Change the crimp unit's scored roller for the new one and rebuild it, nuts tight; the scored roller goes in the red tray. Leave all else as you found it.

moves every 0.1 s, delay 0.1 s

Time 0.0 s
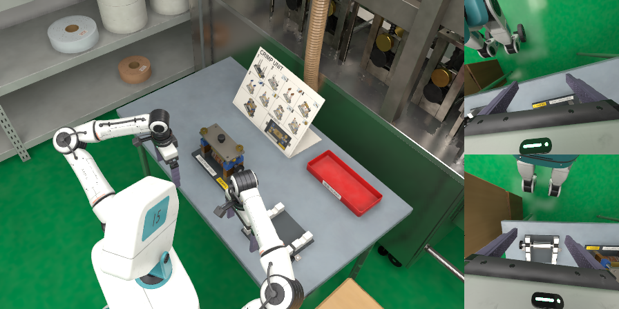C550 R508799420500600500450500587128e529745349 L443810488500600500450500587128e370759481

hold
R500497500 L500497500
R500490500e500491500 L500490500e500491500
R500482500e500482500 L500482500e500482500
R500477500e500478500 L500477500e500477500
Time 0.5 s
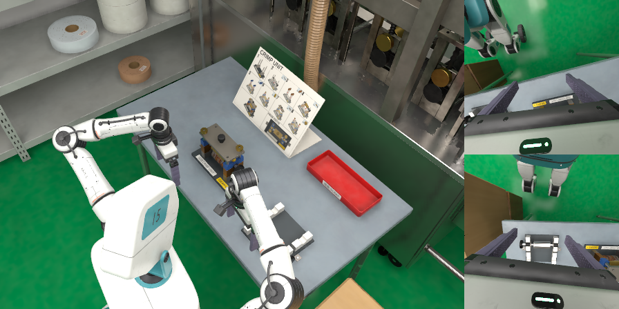C550 R508794420500600500450500587128e529741349 L443806488500600500450500587128e370755481

R500478500e500478500 L500478500e500478500
R500481500e500479500 L500481500e500480500
R500487500e501484500 L500488500e499485501
R500495500 L500495500
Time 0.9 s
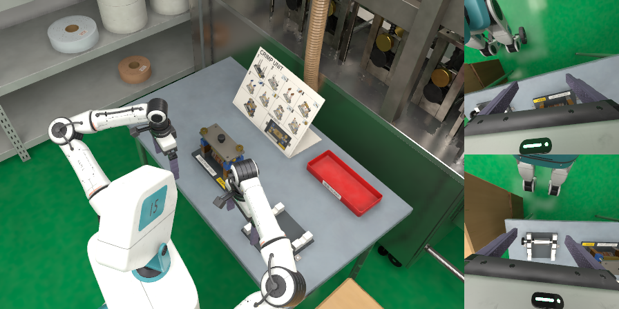C550 R508786420500600500450500587128e529732349 L443798488500600500450500587128e370746481

hold
hold
hold
hold
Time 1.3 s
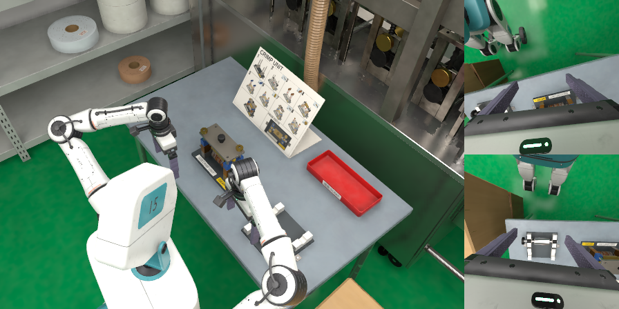C550 R508786420500600500450500587128e529732349 L443798488500600500450500587128e370746481

B500500501
B500500506
B500500515
B499500524
B499500533
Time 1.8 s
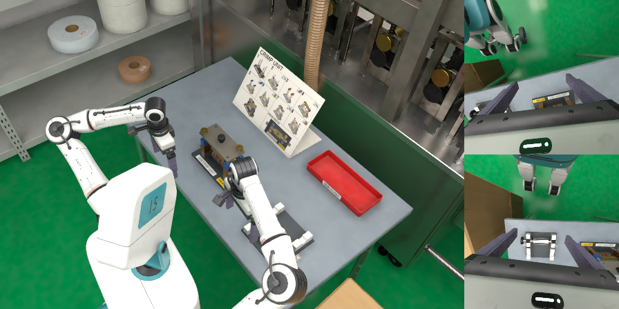C550 R506786422500600500448500585128e529732353 L440798489500600500447500585128e365746478

L499500500 B499500541
L499500500 B499500549
R499500501 B499500556
L499500500 B499500562
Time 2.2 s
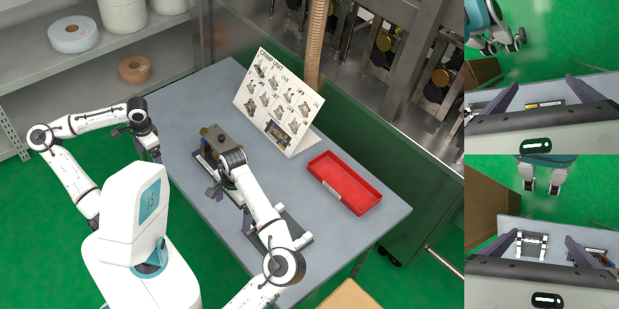C550 R498786431500600500437500578128e530732367 L423798488500600500437500577128e349746467

B499500567
B499500572
B499500576
B498500579
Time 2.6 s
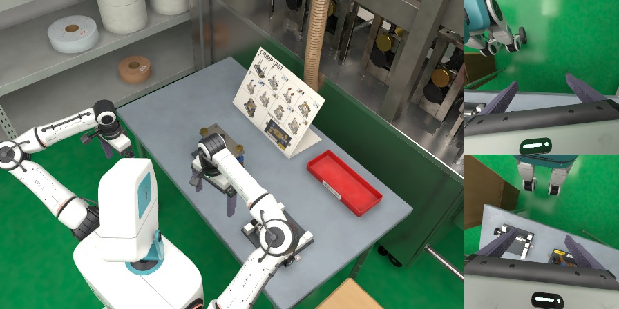C550 R482786443500600500422500563128e527732388 L397798483500600500422500563128e329746447

B498500580
B498500581
B499499582
B499499581
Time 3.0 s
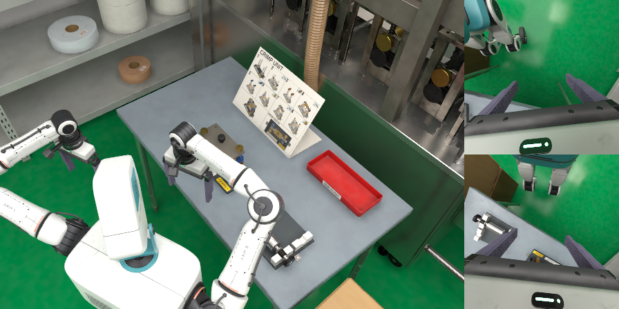C550 R461786453500600500409500542128e518732410 L369798471500600500409500542128e312746419

B499500579
B498500575
B498500571
B499500567
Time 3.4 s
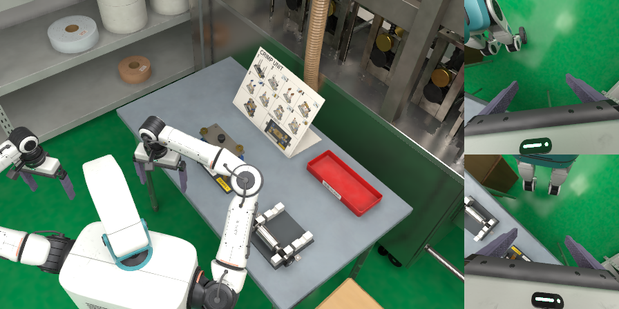C550 R439786457500600500402500520128e505732428 L346798453500600500402500519128e302746389

B499500561
B499500555
B499500548
B500500540
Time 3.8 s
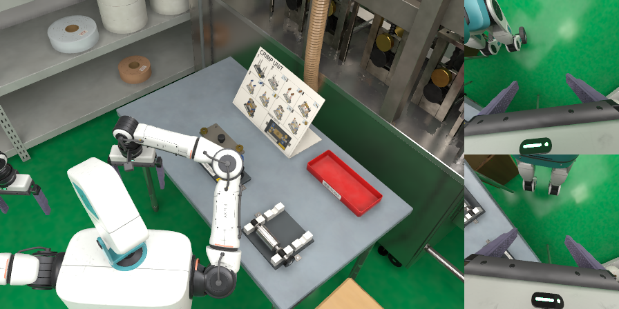C550 R423786456500600500400500502128e493732439 L331798436500600500400500501128e300746367

B500500531
R501500501 B500500523
B499500514
R501500500 L501500501 B500500507
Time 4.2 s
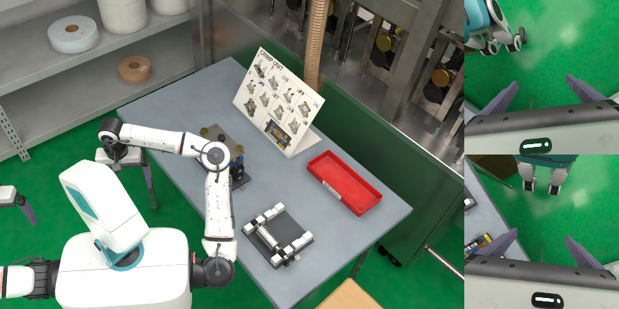C550 R415786455500600500400500493128e487732444 L325798427500600500400500492128e300746357

B509500509
B525500521
L499500502 B540501535
L498501502 B549502544
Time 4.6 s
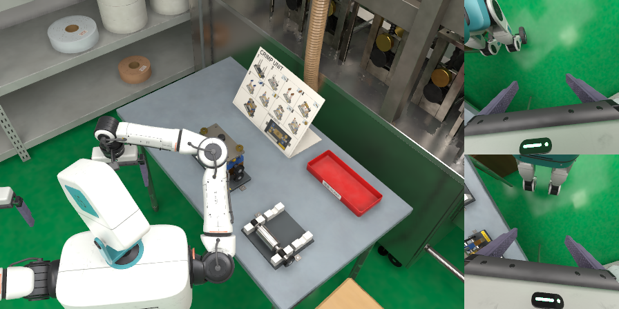C550 R410786461500600500401500488128e482732456 L322797428500600500401500488128e300746359

B550502545
R499500499 B543502538
B529501526
L501500499 B513500511
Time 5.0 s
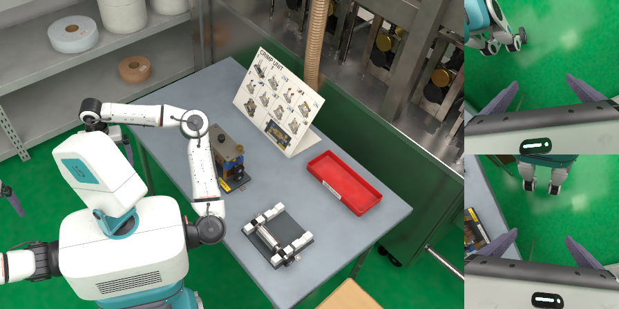C550 R395786478500600500403500476128e468732480 L312798435500600500403500476128e299746362

B503500496
R502499498 B503500484
B507500473
R500501503 L500501503 B513500463
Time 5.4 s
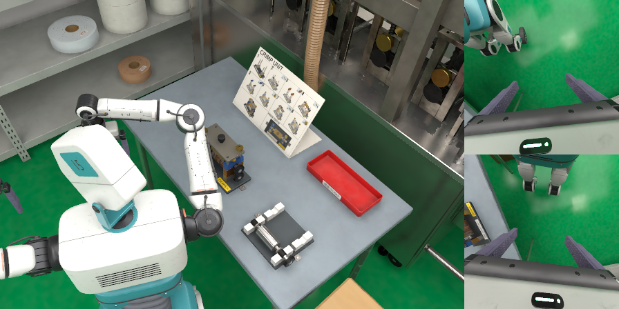C550 R396786480500600500402500478128e471732480 L312797439500600500403500478128e297746369

R501500502 B517499454
B520499446
L501499501 B522499438
B524499431
